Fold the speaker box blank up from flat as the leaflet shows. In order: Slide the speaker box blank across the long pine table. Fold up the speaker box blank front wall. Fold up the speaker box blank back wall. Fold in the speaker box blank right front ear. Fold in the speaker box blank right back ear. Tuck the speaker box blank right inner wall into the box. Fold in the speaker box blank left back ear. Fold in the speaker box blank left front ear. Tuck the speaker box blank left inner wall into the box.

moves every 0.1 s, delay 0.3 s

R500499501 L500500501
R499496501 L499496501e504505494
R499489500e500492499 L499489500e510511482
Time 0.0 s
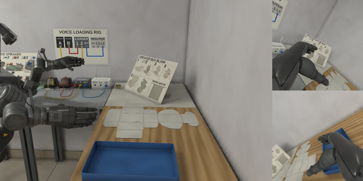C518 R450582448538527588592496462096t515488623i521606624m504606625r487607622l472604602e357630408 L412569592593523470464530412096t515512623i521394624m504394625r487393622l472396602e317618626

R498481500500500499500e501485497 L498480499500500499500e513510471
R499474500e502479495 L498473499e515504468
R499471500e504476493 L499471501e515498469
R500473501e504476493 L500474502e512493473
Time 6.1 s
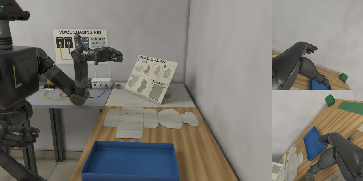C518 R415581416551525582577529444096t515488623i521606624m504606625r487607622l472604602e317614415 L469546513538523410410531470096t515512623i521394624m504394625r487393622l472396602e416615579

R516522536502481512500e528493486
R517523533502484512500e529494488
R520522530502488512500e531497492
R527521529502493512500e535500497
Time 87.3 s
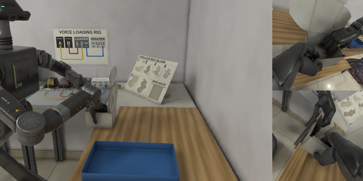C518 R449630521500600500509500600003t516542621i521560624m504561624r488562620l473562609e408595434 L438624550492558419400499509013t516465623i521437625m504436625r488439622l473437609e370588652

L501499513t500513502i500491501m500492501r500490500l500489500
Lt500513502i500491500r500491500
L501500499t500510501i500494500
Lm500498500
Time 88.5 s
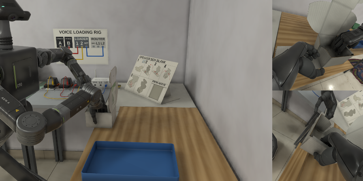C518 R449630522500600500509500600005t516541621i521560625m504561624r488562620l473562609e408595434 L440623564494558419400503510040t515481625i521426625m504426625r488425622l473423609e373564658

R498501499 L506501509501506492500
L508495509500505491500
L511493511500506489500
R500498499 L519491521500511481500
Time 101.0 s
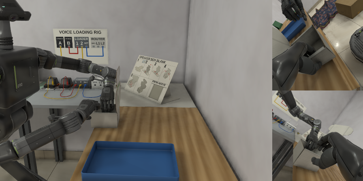C518 R445610504520565574517424562031t515524624i521570625m504569625r487571622l473573609e372615417 L459628553500600501506499600003t516459622i520441625m504440624r488440620l473441609e412579635

R490496486i500501500l500501500e479496492 L511500499r500501500l500499500
Re495499498
R500500501500500500500
hold
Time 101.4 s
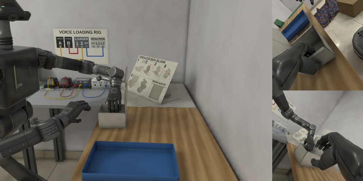C518 R438606491532558574524419553039t514520624i521574625m504574625r487574622l472577609e352614410 L468628552500600501506499600003t516459622i521441625m504441625r488440621l473442609e417580630

hold
hold
L499499500
R499499500 L498499501
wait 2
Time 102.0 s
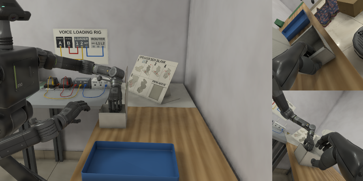C518 R438606491533558574525419553040t514520624i521574625m504574625r487574622l473577609e351614409 L468628552500600501506499600003t516459622i521441625m504441625r488440621l473441609e418580629

hold
Lt501488495i500508497m500504498
Lt500499500i500501500m500501500
Lt500501500i500499500m500499500r500499500l500499500
Lt500501500i500498500m500498500r500498500l500498500
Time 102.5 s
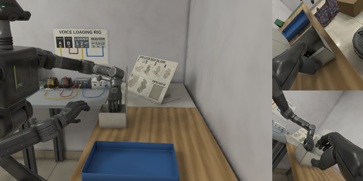C518 R438606491533558574525419553040t514520624i521574625m504574625r487574622l473577609e351614409 L468628552500600501506499600003t516459622i521441625m504441625r488440621l473441609e417580630

Lt500501500i500498500m500497500r500497500l500497500
Lt500502500i500497500m500497500r500496500l500497500
R499499500 Lt499510500i500493500m500494500r500493501l500492500
Lt499510501i500495500r500495501
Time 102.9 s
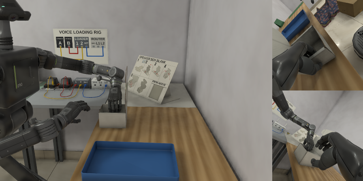C518 R438606491533558574525419553040t514520624i521574625m504574625r487574622l473577609e351614409 L468628553500600501505499600008t516462623i521439625m504439625r488439621l473439609e417580630

hold
Lt500504501
L499491499498500500500t500504500i500498500m500498500r500498500l500497500
L499478499494501500500t500503500
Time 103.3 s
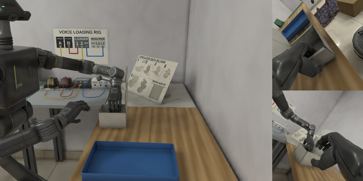C518 R438606491533558574525419553040t514520624i521574625m504574625r487574622l473577609e351614409 L468628552500600501506499600022t515471624i521433625m504433625r488433621l473432609e417580630

L498468501490500500500r500498500
L497468506487499500500
L494474514483496500500t500502500i500498500m500498500r500498500l500498500
L493480524479494499500
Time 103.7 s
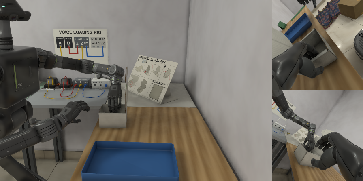C518 R438606491533558574525419553040t514520624i521574625m504574625r487574622l473577609e351614409 L468622552501600496506504600028t515475624i521431625m504431625r488431622l473429609e417579630

L491486534475492498500t500503500i500497500m500497500r500498500l499498500
L490490540472490497500
L489493543471488498500t500503500i500498500m500498500r500498500l500498500
L489494543471488498500
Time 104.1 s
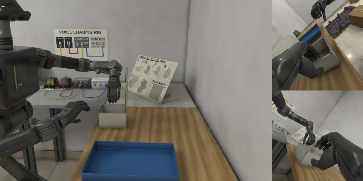C518 R438606491533558574525419553040t514520624i521574625m504574625r487574622l473577609e351614409 L466612558503596472500528596032t515476624i521429625m504430625r488429622l473427609e409579639

L489494542471488497500t500503500i500498500m500498500r500497500l500497500
L490495542471488497500
L493496533477491498500
L497498517488495499500
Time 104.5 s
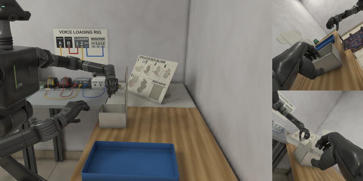C518 R437606491533558574524419553040t514520624i521574625m504574625r487574622l473577609e351614409 L462608573513577438489563576037t515479624i521427625m504427625r488427622l473425609e389577651

hold
R500500499501500500500
hold
hold
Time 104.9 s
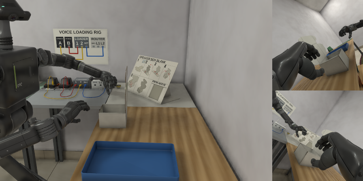C518 R437606491533558574525419553040t514520624i521574625m504574625r487574622l473577609e351614409 L460606584523558422483581556040t514481624i521426625m504426625r488425622l472423609e378575655

hold
hold
L500500499
hold
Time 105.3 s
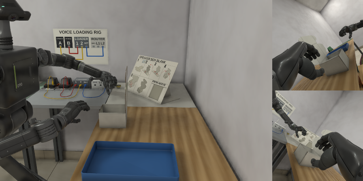C518 R437606491533558575524418552040t514520624i521574625m504574625r487574622l473577609e351614409 L460606584523559422483581556040t514481624i521426625m504426625r488425622l472423609e378575655

hold
hold
hold
hold
